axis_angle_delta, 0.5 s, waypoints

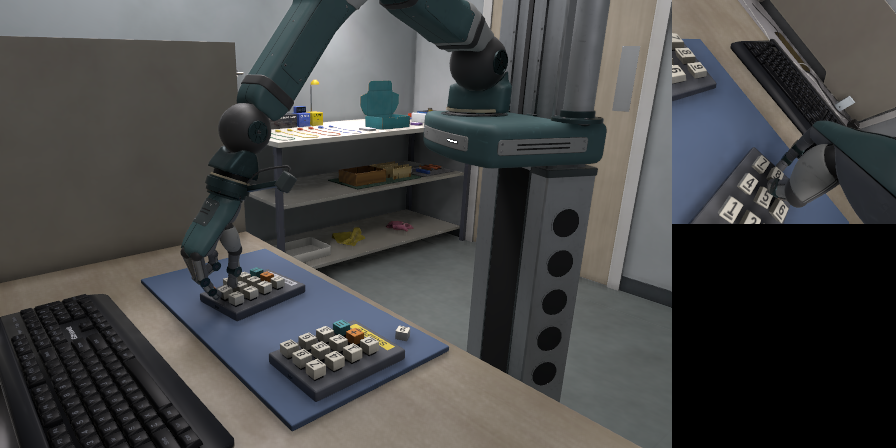R 602 291 46, -18 -17 -97, 82 52 -24, 6, tips 15 32 124, 16 61 126, 6 44 66. Camera 586 1008 365, -21 -93 -30, -98 22 0

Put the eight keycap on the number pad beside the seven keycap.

position: 0.0 0.0 -0.1; rotation: 0.34 0.54 0.77 0.1; gripper: 1.2; thumb: 0.0 -0.6 0.1; index: 0.0 0.2 0.0; middle: 0.0 0.0 0.0
